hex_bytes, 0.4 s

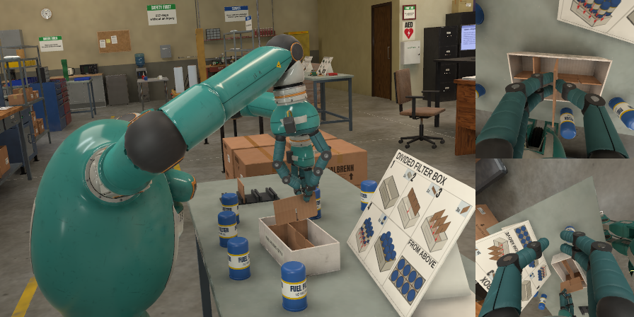R 109 256 892, 12 99 -4, -98 13 17, 17, tips 0 -18 145, 12 16 146, -12 16 146. L 154 408 1260, 4 100 8, 28 7 -96, 0, tips 0 8 145, 12 -7 146, -12 -7 146. Base. Camera 576, -2 23 97, 100 7 0

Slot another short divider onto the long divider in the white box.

800800800800800800DC58008008008008008008008008007F3821846800800800FFF800800800800800800800800800800800800
